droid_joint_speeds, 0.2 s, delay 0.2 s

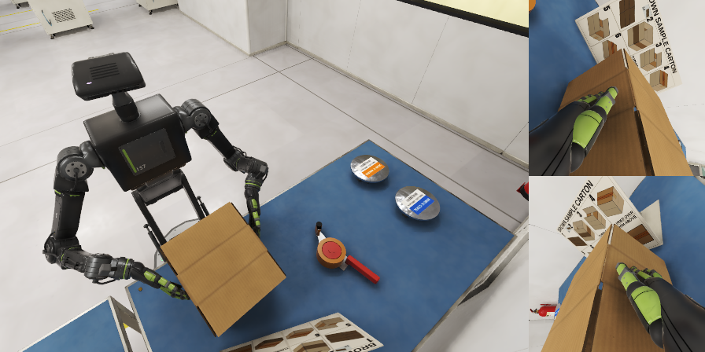R joints 15 37 -15 117 75 -55 87, 460 -88 1039, 0 100 -5, 83 -3 -56, 31, tips 56 104 74, 26 145 96, 4 156 96, -18 146 96, -39 121 87. L joints 4 21 6 125 67 -71 84, 441 130 1039, 14 -99 -3, -81 -13 57, 30, tips 56 -104 74, 27 -143 98, 4 -156 99, -18 -145 97, -40 -122 87. Torso joints 462. Base. Camera 931 -65 1851, -55 37 -75, 58 81 -3

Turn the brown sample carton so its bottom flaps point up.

[0.73, -0.04, -0.19, -0.39, 0.27, -0.70, 0.76, 0.69, 0.000, 0.000, 0.000, 0.004, 0.003, -0.005, 0.001, -0.003, 0.007, 0.000, 0.000, 0.000, 0.000, 0.000, 0.000, 0.80, 0.09, -0.27, -0.46, 0.23, -0.65, 0.83, 0.72, 0.000, 0.000, 0.000, 0.000, 0.000, 0.000, -0.001, 0.006, 0.007, 0.000, 0.000, 0.000, 0.000, 0.000, 0.000, 0.002, 0.000, 0.000, 0.00]
